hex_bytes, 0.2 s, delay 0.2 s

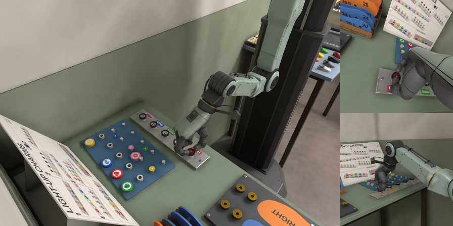R 82 688 591, 5 99 -11, -91 0 -41, 8, tips 22 37 128, 24 74 130, 8 53 82, -13 50 72. Camera 1535, 1 65 76, 100 -1 0

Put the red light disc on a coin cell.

80F85D7AB8047FF7F2E38800800800800800800800800800800800800
